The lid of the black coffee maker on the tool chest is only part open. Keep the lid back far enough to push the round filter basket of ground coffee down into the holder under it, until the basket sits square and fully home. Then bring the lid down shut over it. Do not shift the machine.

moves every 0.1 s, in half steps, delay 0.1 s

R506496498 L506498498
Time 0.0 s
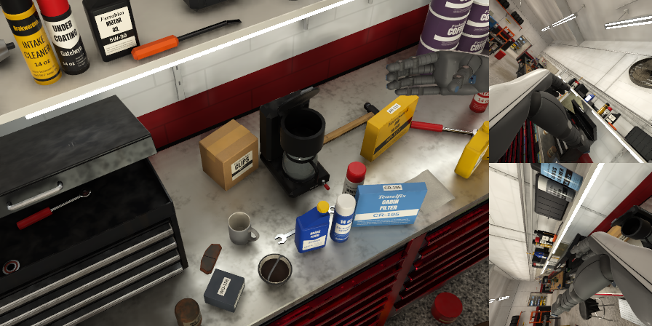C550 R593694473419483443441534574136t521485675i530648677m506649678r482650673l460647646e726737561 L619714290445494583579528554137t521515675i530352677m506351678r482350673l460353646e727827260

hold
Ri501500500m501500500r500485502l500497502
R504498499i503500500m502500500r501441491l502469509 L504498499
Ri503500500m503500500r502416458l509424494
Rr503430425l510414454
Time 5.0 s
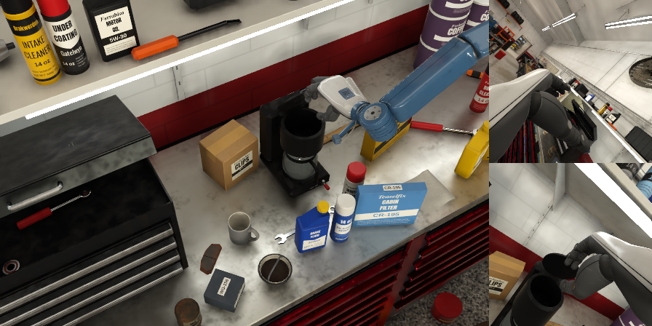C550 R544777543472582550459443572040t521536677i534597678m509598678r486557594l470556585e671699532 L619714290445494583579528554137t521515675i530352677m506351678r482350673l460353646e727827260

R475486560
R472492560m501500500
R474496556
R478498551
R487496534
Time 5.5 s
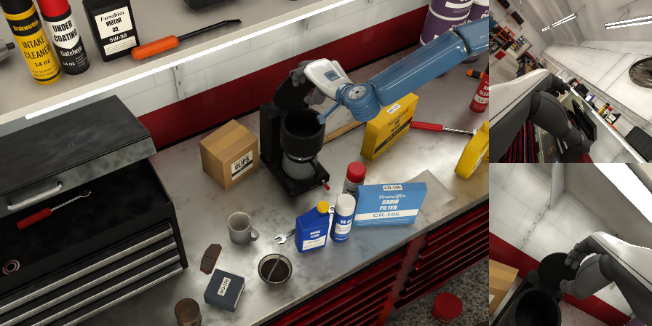C550 R535776558472582549459443572040t521535677i534597678m509598678r486557594l470556585e669703533 L619714290445494583579528554137t521515675i530352677m506351678r482350673l460353646e727827260

R498496514
hold
hold
Rm499500500
R504496499
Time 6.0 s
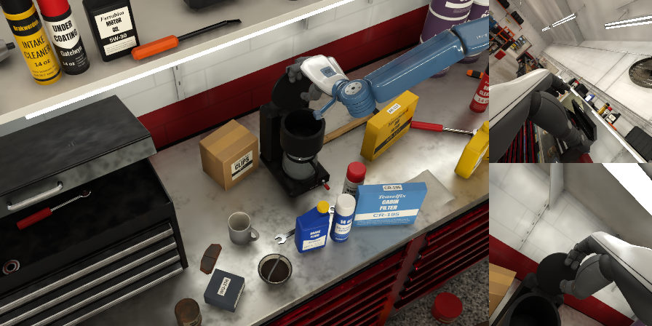C550 R535776560471582550460443571040t521535677i534597678m509598678r486557594l470556585e669703534 L620714290445494583579528554137t521515675i530352677m506351678r482350673l460353646e727827260

hold
R507496500
R509494499
hold
hold
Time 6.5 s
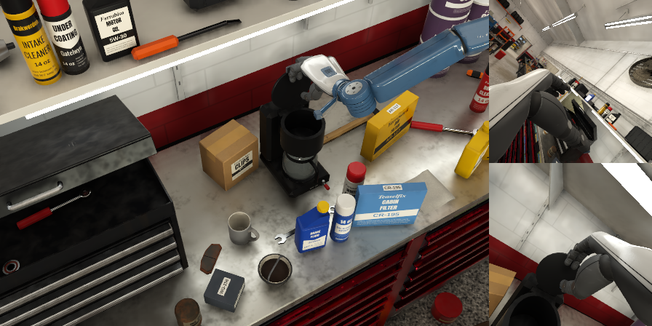C550 R535776560471582550460443571040t521535677i534597678m509598678r486557594l470556585e670703534 L619714290445494583579528554137t521515675i530352677m506351678r482350673l460353646e727827260

hold
R515496477499498498500t500503500i500498500m500498500
R526498451496494498500t500506500i500495500m500495500e506496501
R534500424493492497500t500506500i500495500m500495500e510496503
R535506405490490497500t500506500i500495500m500495500
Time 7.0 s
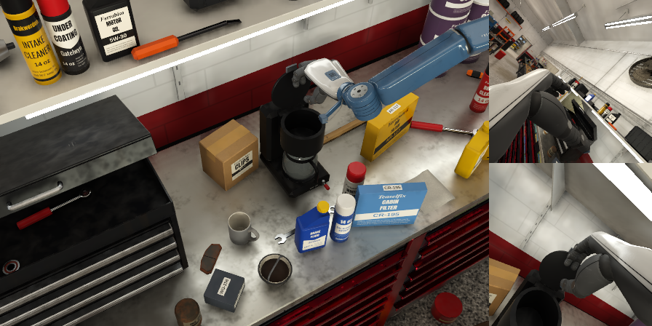C550 R539776551471584546457445572031t521541677i534593678m509593678r486557594l470556585e673701534 L619714290445494584579528554137t521515675i530352677m506351678r482350673l460353646e727827260

R524518396486488495500t500504499i500498500m500498500r500500499
R508528393485486493500t501513497i499494499m500494498r500500497l500500497
R490540398485486493500t500501500i500499500m500499500r499500500l501500500
R480546404485486493500t500505499i499497499m500497499r500500499l500500499
R473550408484486495500t499494501i500501500m500501501r500500502l500500502
